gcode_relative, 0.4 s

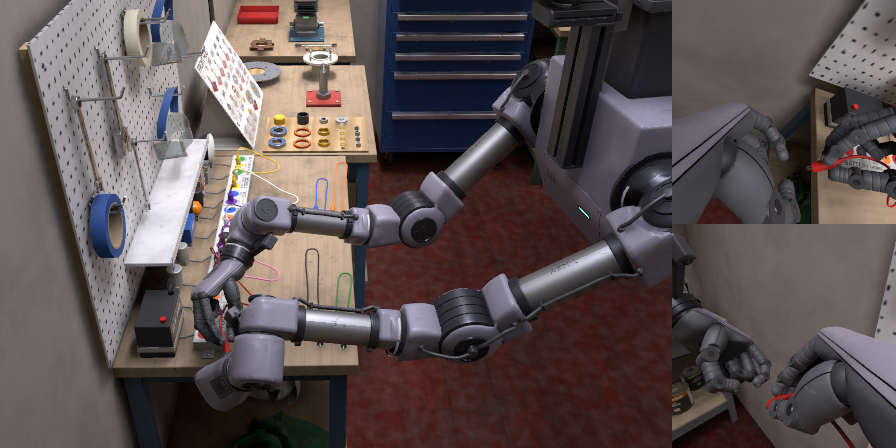R 687 -16 142, -9 66 -74, 91 35 21, 3, tips 15 37 124, 21 55 125, 5 56 126, -12 41 57, -27 39 53. L 681 40 123, -29 -77 -56, -86 -4 51, 10, tips 15 -28 108, 22 -64 109, 5 -43 71, -11 -40 62, -27 -38 57. Base. Camera 674 916 1000, -16 -81 -56, -98 20 0

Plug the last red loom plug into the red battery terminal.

T1 G91 G1 X36.5 Y-46.8 Z1.9 A-14.9 B9.3 C-16.0 S0.0
T1 M100 (thumb) 1.2 5.5 -2.1
T1 M100 (index) -0.9 -2.4 -0.8
T1 M100 (middle) 0.0 -2.7 -0.8
T1 M100 (ring) -0.2 1.1 -1.0
T1 M100 (little) -0.2 0.8 -1.7
T2 G91 G1 X0.1 Y0.4 Z0.3 A0.0 B0.0 C0.0 S10.2
T2 M100 (middle) 0.0 0.1 1.7
T2 M100 (ring) 0.2 -0.8 1.6
T2 M100 (little) -0.5 -0.1 1.2
